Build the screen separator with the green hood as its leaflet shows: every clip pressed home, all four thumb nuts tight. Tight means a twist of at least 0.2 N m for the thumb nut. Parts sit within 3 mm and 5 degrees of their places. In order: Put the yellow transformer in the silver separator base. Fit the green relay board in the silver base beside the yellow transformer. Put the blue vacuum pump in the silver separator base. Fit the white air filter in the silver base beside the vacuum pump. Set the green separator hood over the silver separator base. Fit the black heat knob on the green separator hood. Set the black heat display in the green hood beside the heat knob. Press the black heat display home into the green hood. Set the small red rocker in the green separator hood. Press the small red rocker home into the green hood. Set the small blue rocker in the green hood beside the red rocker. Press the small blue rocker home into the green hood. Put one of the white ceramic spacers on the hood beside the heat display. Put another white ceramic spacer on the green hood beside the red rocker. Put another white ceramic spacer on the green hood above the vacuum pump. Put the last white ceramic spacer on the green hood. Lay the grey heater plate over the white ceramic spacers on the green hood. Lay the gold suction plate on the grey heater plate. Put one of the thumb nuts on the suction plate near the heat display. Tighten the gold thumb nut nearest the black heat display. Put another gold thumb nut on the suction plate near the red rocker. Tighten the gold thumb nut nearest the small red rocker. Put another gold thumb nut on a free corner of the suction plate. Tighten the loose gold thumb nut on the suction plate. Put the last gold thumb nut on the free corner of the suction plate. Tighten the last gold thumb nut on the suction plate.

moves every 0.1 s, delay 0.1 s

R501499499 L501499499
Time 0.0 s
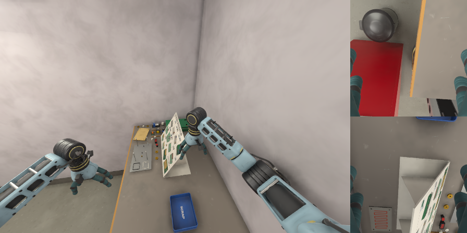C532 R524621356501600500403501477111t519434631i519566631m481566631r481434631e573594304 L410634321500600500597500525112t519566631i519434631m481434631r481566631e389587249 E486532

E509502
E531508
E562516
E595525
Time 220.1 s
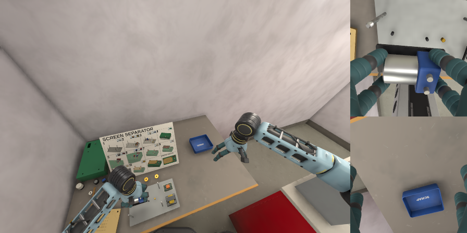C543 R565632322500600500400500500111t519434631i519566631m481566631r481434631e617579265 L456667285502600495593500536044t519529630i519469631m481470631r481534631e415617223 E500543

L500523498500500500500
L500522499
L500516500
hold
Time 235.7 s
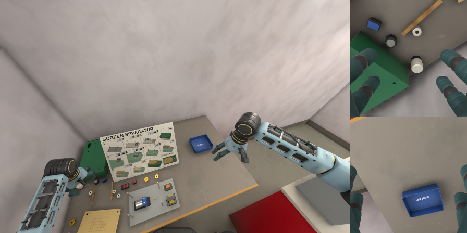C543 R565632322501600500400501500111t519434631i519566631m481566631r481434631e617579265 L380666302481598506450496413069t518543631i519458631m481456630r481543631e411615224 E500543

L481497494497517503500
L487498495497512502500e499500500
L493499497498507502500
hold
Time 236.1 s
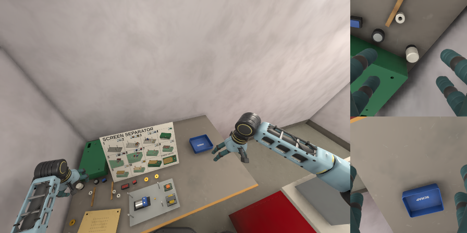C543 R565632322501600500400501500111t519434631i519566631m481566631r481434631e617579265 L374666300480598506436491424069t518543631i519458631m481456630r481543631e411615224 E500543

L499499499
hold
hold
hold
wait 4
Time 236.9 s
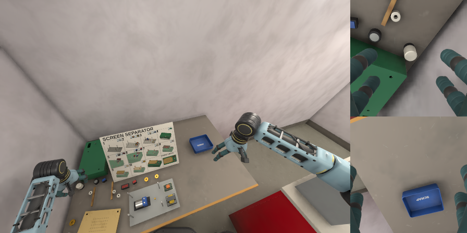C543 R565632322501600500400501500111t519434631i519566631m481566631r481434631e617579265 L373666300479598506434490426069t518543631i519458631m481456630r481543631e411615224 E500543

L497506501t500494500i500505500m500506500r500495500
L493513502t500487500i500512500m500513500r500488500
L490518503501500500500t500487500i500512500m500513500r500488500
L488520503t500488500i500512500m500512500r500488500
L487519503t500497500i500505500m500505500r500495500
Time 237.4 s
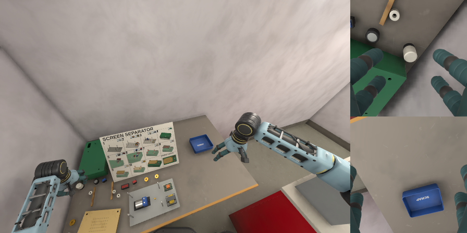C543 R565632322501600500400501500111t519434631i519566631m481566631r481434631e617579266 L371669301479598505434490426050t518532631i519466631m481466631r481534631e410615226 E500543

L488519503t500491498i500514497m500514497r500486497
L490517502t500498500i500503500m500503500r500496500
L493517501t500491498i500513497m500513497r500486497
L495516501t500502501i500498501m500498501r500502501
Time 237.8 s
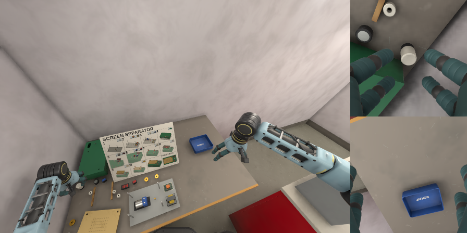C543 R565632322501600500400501500111t519434631i519566631m481566631r481434631e618579265 L367676302479598506434490426031t518524630i519477630m481477630r481523630e410615229 E500543

L496516501i500497501
L497515501m500494502
L497514501
L498510500
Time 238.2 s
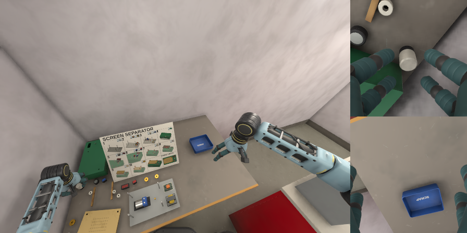C543 R565632322501600500400501500111t519434631i519566631m481566631r481434631e617579265 L366682303479598506434490426034t518525631i519475631m481475631r481524631e410615231 E500543

Lr500501500
hold
L500500499
hold
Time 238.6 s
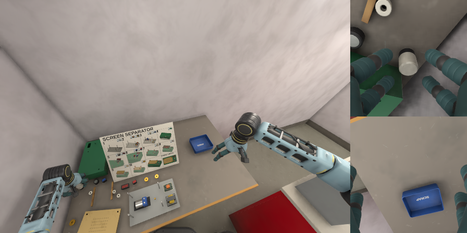C543 R565632322501600500400501500111t519434631i519566631m481566631r481434631e617579265 L365684303479598506434490426034t518526631i519475631m481474631r481525631e410615231 E500543

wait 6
L500501499
L500503499
L499505498
L499506498
L499507498
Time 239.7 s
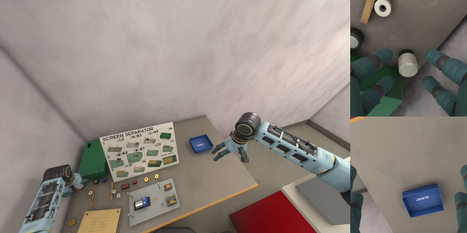C543 R565632322501600500400501500111t519434631i519566631m481566631r481434631e617579265 L365685303479598506434490426034t518526631i519475631m481474631r481525631e410615232 E500543

L500507498
L500507498
L500507498
L499507499
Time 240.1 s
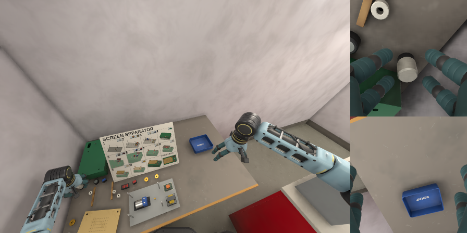C543 R565632322501600500400501500111t519434631i519566631m481566631r481434631e617579265 L365687303479598506434490426034t518526631i519475631m481474631r481525631e410616232 E500543

L499508498
L500508498
L500507498
L500505498
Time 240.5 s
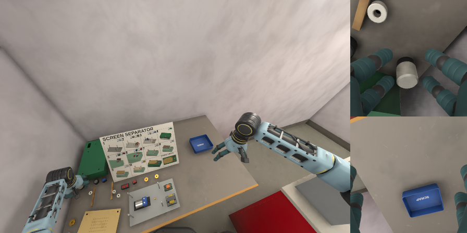C543 R565632322501600500400501500111t519434631i519566631m481566631r481434631e617579265 L365690303479598506434490426034t518526631i519475631m481474631r481525631e410616233 E500543

hold
hold
hold
Lt500496500i500505500m500505500r500495500
hold
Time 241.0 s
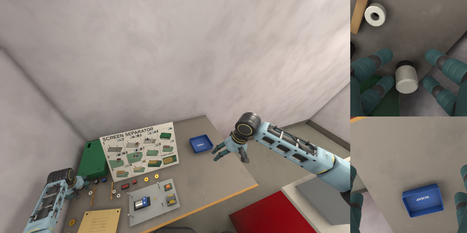C543 R565632322501600500400501500111t519434631i519566631m481566631r481434631e617579265 L365691302479598506434490426033t518525631i519475631m481475631r481525631e411616233 E500543

Lt500495500m500505500
Lt500496500i500505500m500505500r500495500
Lt500496500i500504500m500505500r500495500
Lt501500500i500501500m500501500r500499500
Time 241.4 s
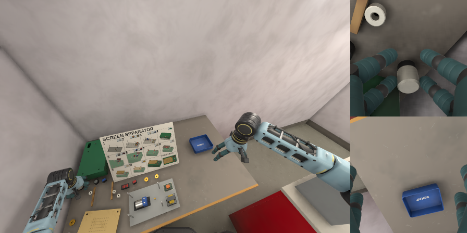C543 R565632322501600500400501500111t519434631i519566631m481566631r481434631e617579265 L365691302479598506434490426023t518520631i519481631m481479631r481521631e411616233 E500543

Lt500497499i500505498m500507498r500493498
Lt500493497i500512495m500515494r500486494
Lt500488495i500519492m500522491r500478491
hold
Lt500495498i500508496r500480492
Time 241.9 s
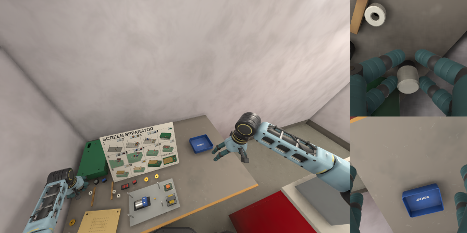C543 R565632322501600500400501500111t519434631i519566631m481566631r481434631e618579265 L365691302479598506434490426000t519510627i519495626m481481631r481519631e411616233 E500543

Li500503499
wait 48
L501496499
L500492499
L500489499
L500488499
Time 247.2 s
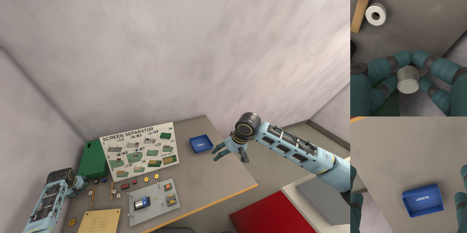C543 R565632322501600500400501500111t519434631i519566631m481566631r481434631e618579265 L365690302479597506434490426000t519509627i519496625m481481631r481519631e411616232 E500543

L503484499
L505479498
L508475498e502500493
L509472497
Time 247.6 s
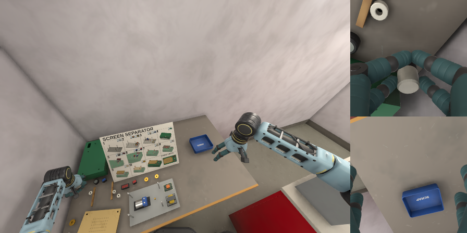C543 R565632322501600500400501500111t519434631i519566631m481566631r481434631e618579265 L366684302479597507434490426000t519509627i519496625m481481631r481519631e410615230 E500543

L513470496
L518467495
L522465494
L524464494
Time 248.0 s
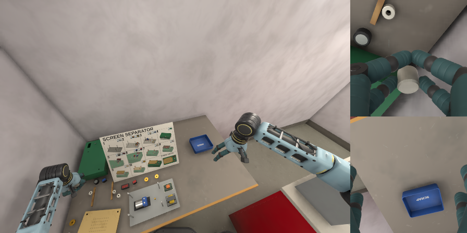C543 R565632322501600500400501500111t519434631i519566631m481566631r481434631e617579265 L370675301478597507434490426000t519509627i519496625m481481631r481519631e411615226 E500543

L524464493499500499500
L522466493
L516475494
hold
